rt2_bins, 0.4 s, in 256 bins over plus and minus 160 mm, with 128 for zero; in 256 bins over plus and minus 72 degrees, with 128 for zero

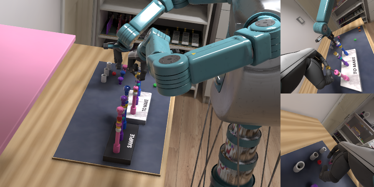R 534 -273 61, 1 -3 -100, 28 -96 4, 16, tips 17 25 107, 17 69 108, 6 43 74. L 423 37 179, 2 -3 -100, -64 77 -4, 3, tips 18 -33 106, 18 -57 108, 7 -44 64. Base. Camera 305 1497 939, 6 -87 -49, -99 -12 10

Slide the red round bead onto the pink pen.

0 132 118 108 128 128 119 213 128 128 128 128 128 128 128 128 128 128 128 128 128 128 128 255 128 128 128 128 128 128 128 128 128 128 128 128
